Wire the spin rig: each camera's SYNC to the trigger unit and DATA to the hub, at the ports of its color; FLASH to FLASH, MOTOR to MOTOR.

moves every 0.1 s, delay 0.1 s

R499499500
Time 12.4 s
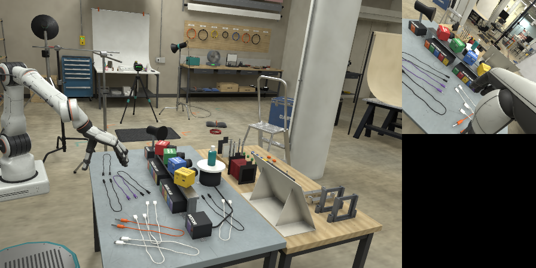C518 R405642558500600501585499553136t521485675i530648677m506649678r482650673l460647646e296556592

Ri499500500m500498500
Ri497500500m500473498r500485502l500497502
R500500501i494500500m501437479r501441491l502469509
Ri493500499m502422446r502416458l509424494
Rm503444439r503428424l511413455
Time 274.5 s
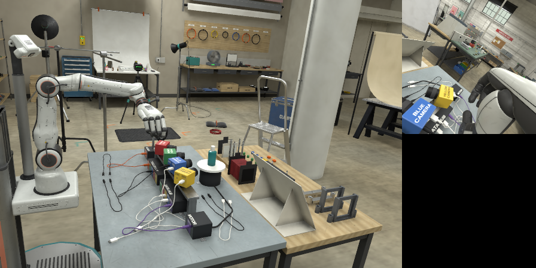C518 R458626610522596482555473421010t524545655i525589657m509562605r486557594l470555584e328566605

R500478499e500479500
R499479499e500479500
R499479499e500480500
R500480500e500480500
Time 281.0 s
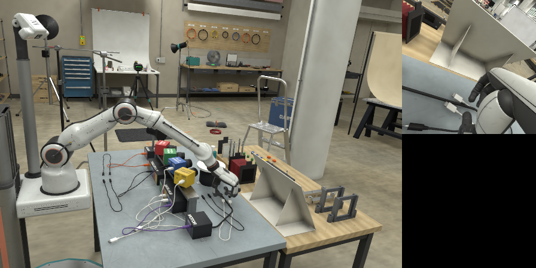C518 R549697596500600501600500504014t524542655i525591657m509562606r486557594l470555584e425586576

hold
hold
R498499500
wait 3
R497507506t500503499i500499499
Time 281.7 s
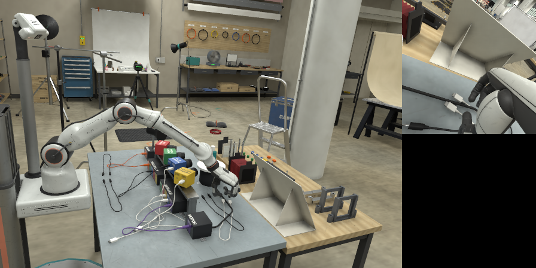C518 R549697596500600501600500504014t524542655i525591657m509562606r486557594l470555584e424585576

R495515511500501500500t501507498i501495498m500500497r500500498l501501498
R495520512t500503500i500499500m500500499r500499500l500501500
R496518510500501500500t500506498i500494498m500500498r500500498l500501498
R496515506t500509497i501491496m500500495r500500496l501501497
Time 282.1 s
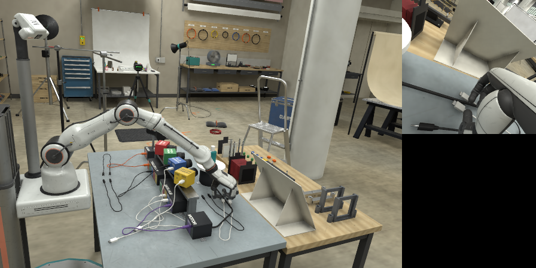C518 R547704601500600501600500502007t525547654i525589656m509562604r486557593l469556583e426589578

R498509501t501512496i502488495m500500495
R497503499t499495502i499503502m500500503r500500503l500500502
R494501499t499491504m500499505r500500503l500499504
R492500499i498510505r500500503
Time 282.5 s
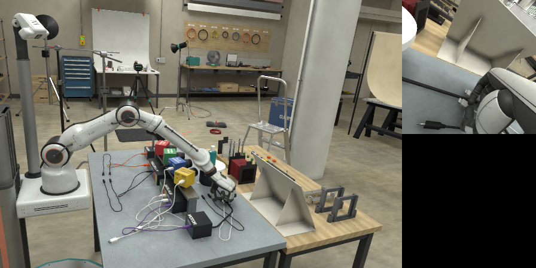C518 R546707601500600501600500502002t524549653i526584654m509561603r486557593l469556583e426589579

R491502499i498508504m500501502r500500501
R491505499i499506504
R493507499i499505504
R494508499
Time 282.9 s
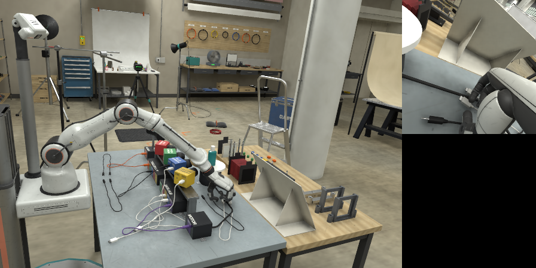C518 R544706601501600501600499502010t524545655i525590656m509562605r486557594l470556585e425587579

hold
Ri499502504
hold
Ri499501504
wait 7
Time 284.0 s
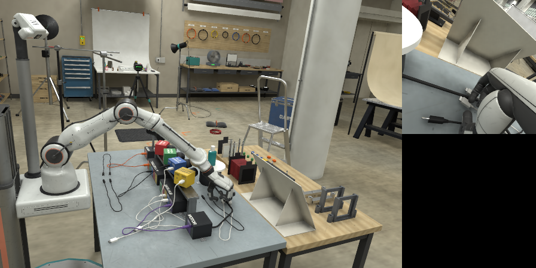C518 R544706601502600501600498502009t524545655i525588656m509562605r486557594l470556585e425586579

hold
hold
Ri499502504
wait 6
Ri499504504
hold
hold
Ri499504503
hold
hold
R496508499
R498503499i498504504
R500498499
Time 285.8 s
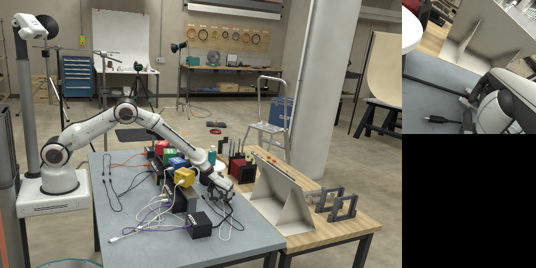C518 R544706601501600501600499502009t524545655i525588656m509562605r486557594l470556585e425586579

R506497500
R510499500i499504502
R507504500
R501506499i500498498
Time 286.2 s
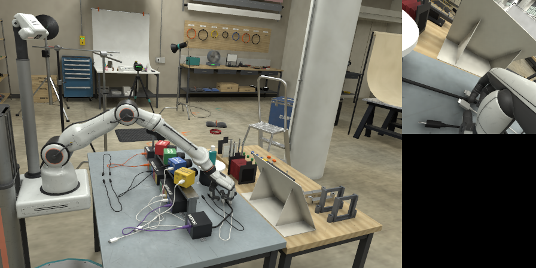C518 R547706601500600501600500502010t524545655i524592660m509562605r486557594l470556585e426589579

R494505499i501497497
R489504499
R490504499i500498498
R494503499500499500500i500498499
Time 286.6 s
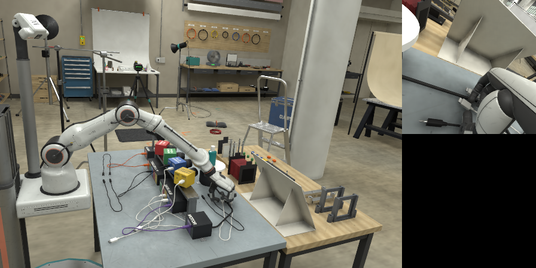C518 R545707601500600501600500502009t524545655i525589657m509562605r486557594l470556585e425588579

R497504499
Ri500499500
R498503500
hold
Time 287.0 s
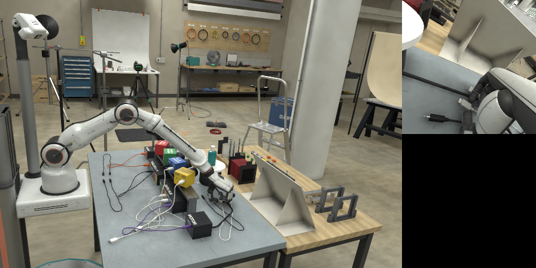C518 R544708601501600501600499503008t524545655i525588656m509562605r486557594l470556585e425587579

hold
R498501500i500500501
R498500500
Ri500500501
hold
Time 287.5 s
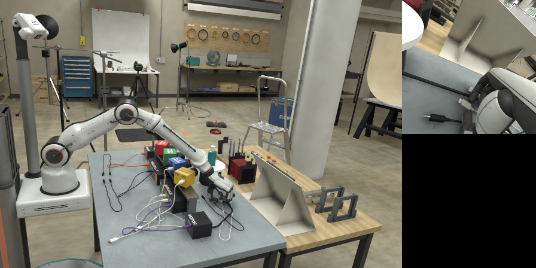C518 R544707601501600501600499503009t524545655i525588657m509562605r486557594l470556585e425587579

hold
Rt500503500i500497500
Rt500505500i500495500
hold
Rt500504500i500495500
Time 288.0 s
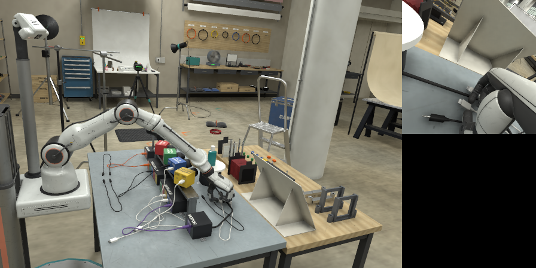C518 R544707601500600501600499503004t524549655i525585657m509562605r486557594l470556585e425587579

Rt500498500i500499500
R499500499t501500499i501498499m500500499r500500499l500500499
Rt501501498i501497498m500499495r500500496l501500496
hold
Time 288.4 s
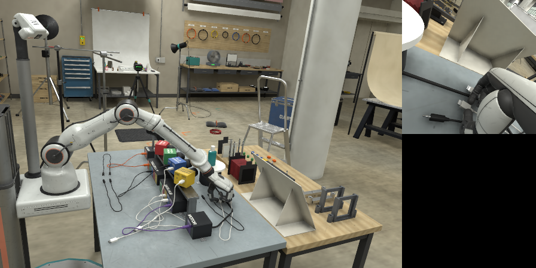C518 R544708601500600500600500503003t524549654i526583657m509562605r486557593l470556584e425587579

Rt500504499i500497499m500500495r500500496l501501496
Rm500500495r500500496l501501496
Rr500500496
Ri500497499m500500496r500501496l500501497
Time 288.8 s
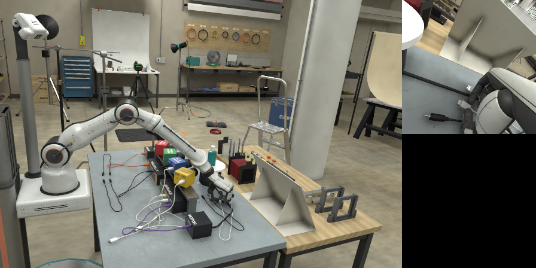C518 R544708601500600500600500503001t524550654i526583656m509562598r486557587l470557579e425587579

R499495500t501505498i501495498m500500496r500501496l500501497
R499488500t501507497i501493497m500500496l500501497
R499479500m500501496r500501497l500501497
R499473500i501493497m500501497r499501497
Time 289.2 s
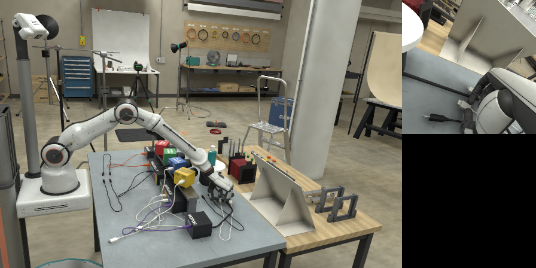C518 R544705601500600501600500503001t525550654i526582656m509561593r486557583l470558575e424585579

R500466500m500501498r499502498l500501498
R500460500m500502498r499502498
R499455500l500501499
R499453499
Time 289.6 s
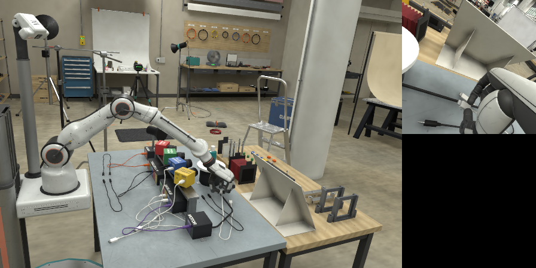C518 R544689601500600501600500503002t525550654i526582657m509564590r486559580l469559573e419578578

R499454500r500502499
R500454500
R500454500
R499455499
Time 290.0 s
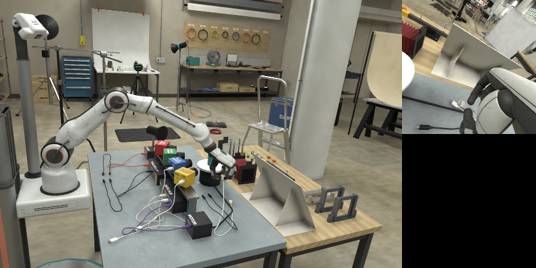C518 R544669601500600501600499503002t525550654i526582657m509564589r486561579l469560572e413572577

R499454499
R499454499
R498453499500499499500
R496452498500497497500
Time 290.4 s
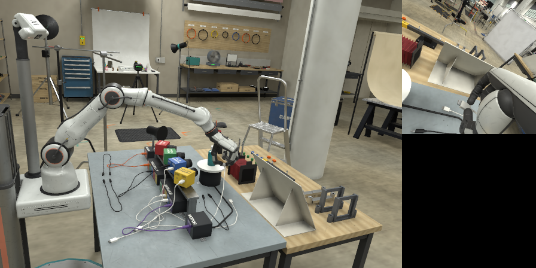C518 R543650601501600501600499503002t525550654i526582657m509564589r486561579l469560572e409568576

R494450496500494494500
R491448494501491492500
R489447493502490491500
R488446492503489489500
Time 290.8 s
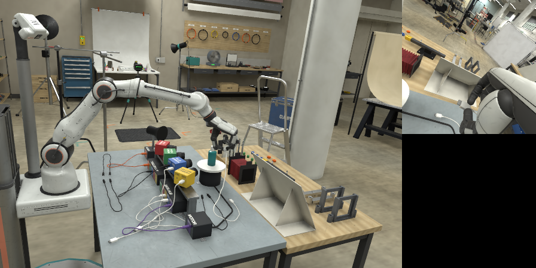C518 R541628600511599502598489514002t525550654i526582657m509564589r486561579l469560572e399560572

R488446491503489489500
R489445491504489491500
R491445492504491492500
R492446492503493494500
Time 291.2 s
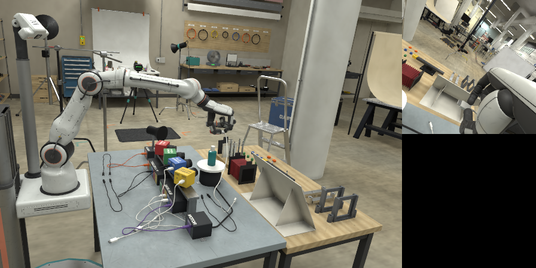C518 R537604597526596508592473529002t525550654i526582657m509564589r486561579l469560572e388554568

R492446492502494496500
R493446493502496497500
R494446493502498498500
R494445493
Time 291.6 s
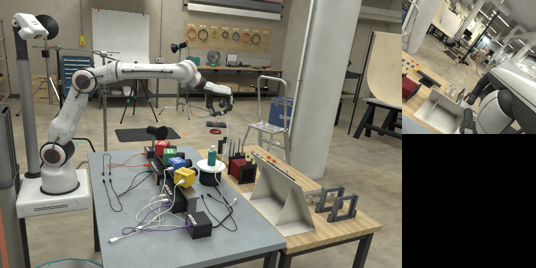C518 R534580594532594513587466535002t525550654i526582657m509564589r486561579l469560572e386553566

R495446493
R495446494501500498500
R495445495502500495500
R495447497504500491500
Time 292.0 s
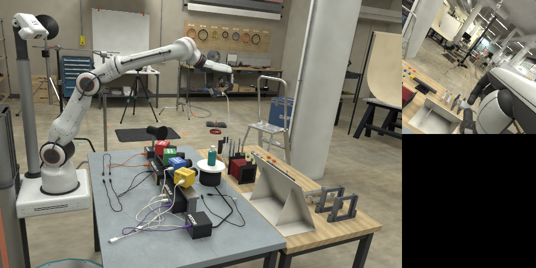C518 R532556592534593514586463535002t525550654i526582657m509564589r486561579l469560572e393556565

R496447499506500488500
R494447500506500487500
R492448500506500487500
R491449502506500486500
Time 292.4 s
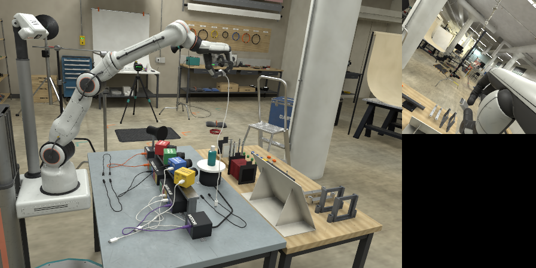C518 R531533592549585520579447532002t525550654i526581656m509564589r486561579l469560572e390555564

R488449504507500486500
R485448506507500486500
R482448507506500486500
R480450509506500487500
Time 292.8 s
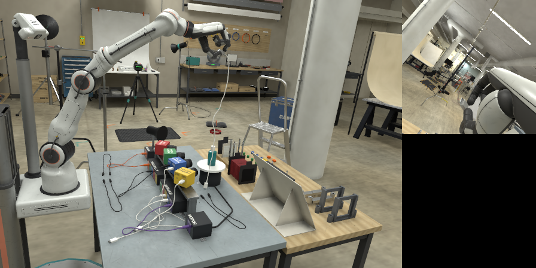C518 R527510594565571527566430527002t525550654i526581656m509564589r486561579l469560572e384552565

R483462508505500490500
R491482504
R498496501501500498500
hold
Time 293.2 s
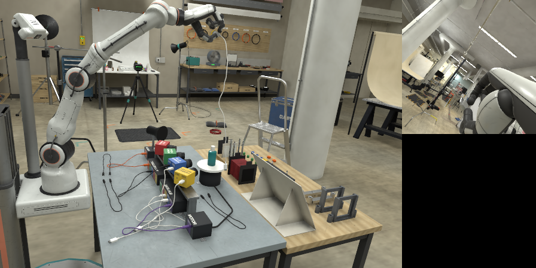C518 R522497597572562530558422523002t525550654i526581656m509564589r486561579l469560572e381551565

hold
hold
hold
R488490506501500498500
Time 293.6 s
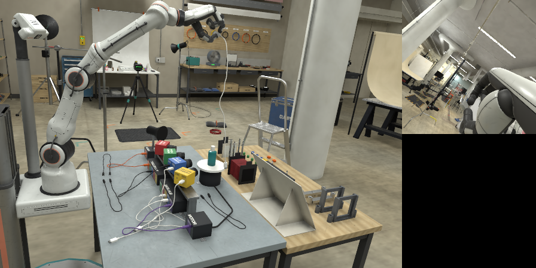C518 R522497597573562530557421523002t525550654i526581656m509564589r486561579l469560572e380551565

R477482512501500497500
R469483517
R468491518t500507497i501493496
R467497520499500502500
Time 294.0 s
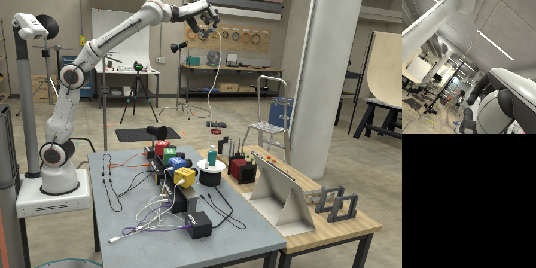C518 R513492604574560531555420522002t525550654i526581656m509564589r486561579l469560572e370548567

R463498521499500503500
R461499522499500503500
R460499523499499503500
R457499525498499503500
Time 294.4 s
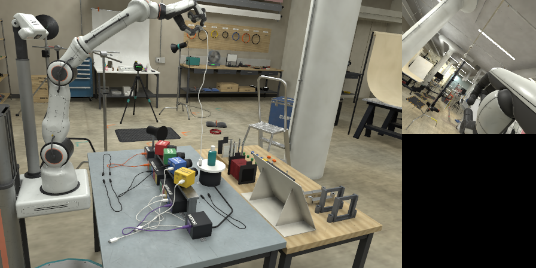C518 R498492614573562530558422523002t524550654i526581656m509564589r486561579l469560572e357546566

R456499526498500503500
R456498526499500503500
R456498526499499503500
R457499526498499503500
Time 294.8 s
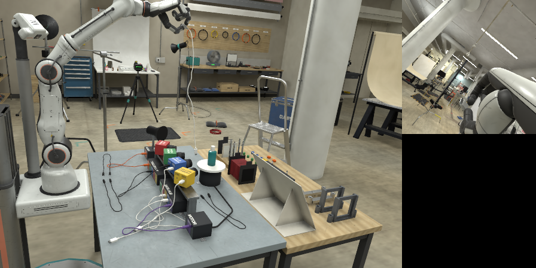C518 R479492626570565529561424524002t524550654i526581656m509564589r486561579l469560572e347546563

R457500525498499503500
R456500526499499503500
R456498526499500503500
R457499526499500503500
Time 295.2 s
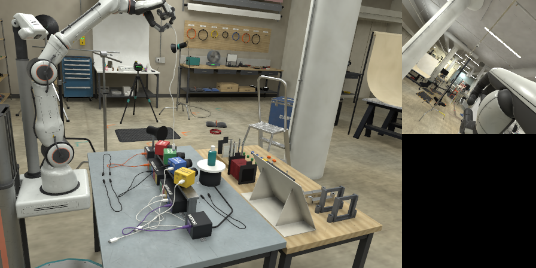C518 R460492638568568528563426525002t524550654i526581656m509564589r486561579l469560572e345546559

R458500526498499503500
R458500526498499504500
R458500526
R459500526499499503500
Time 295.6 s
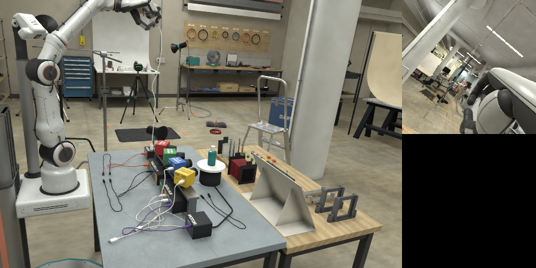C518 R442492650566571527566429525002t524550654i526581656m509564589r486561579l469560572e348546559

R461499524498499504500
R464500522498499504500
R467501522498499503500
R469503520498500503500
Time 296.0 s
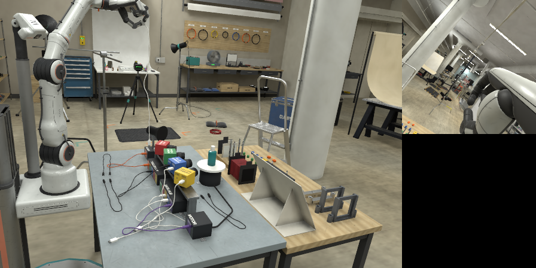C518 R425492661563573526568432526002t524550654i526581656m509564589r486561579l469560572e352546567

R472507519498501504500
R477516517497503506500
R481527516496505507500
R485539516496508507500
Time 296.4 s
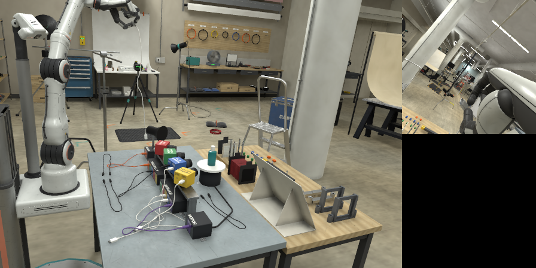C518 R413496670559578522573437525002t524550654i526581656m509564589r486561579l469560572e351546576

R489548514496511508500
R492553512497512509500
R495553510497512509500
R498553507497512509500
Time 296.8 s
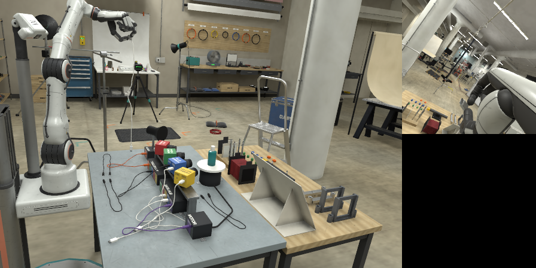C518 R408517676553584512583446514002t524550654i526581656m509564589r486561579l469560572e351547579

R501552506497512509500
R503553504497512509500
R505553502498513509500
R506552500499513509500
